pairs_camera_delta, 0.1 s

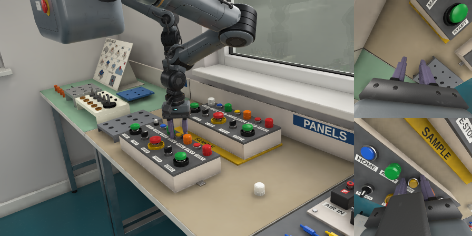R 7 60 1260, 9 92 37, 99 -4 -15, 38. L -8 -152 1574, 10 92 37, -45 38 -81, 34. Base. Camera 601, -10 -92 -37

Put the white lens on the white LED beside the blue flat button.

R: position x=-1 y=-11 z=-4 rotation rx=+0.0 ry=+0.0 rz=+0.1 | L: position x=+0 y=+0 z=+0 | base forward=+0 left=+0 turn_left=+0.0
